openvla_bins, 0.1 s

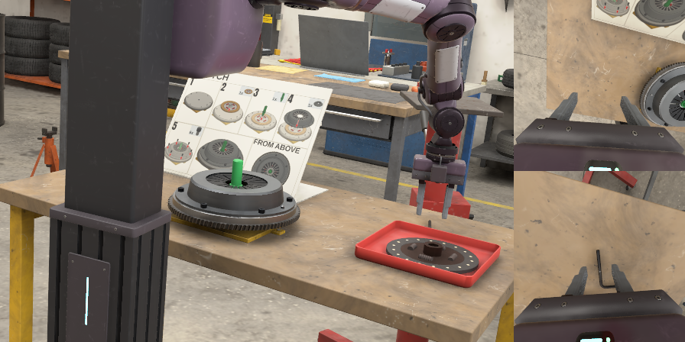R 393 90 1665, -9 97 24, 97 14 -19, 45. L -293 -165 1709, -9 97 24, 91 18 -38, 80. Base. Camera 1296, 9 -97 -24

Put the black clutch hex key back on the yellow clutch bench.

130 110 123 128 128 128 180 128 128 128 128 128 128 186 128 128 128
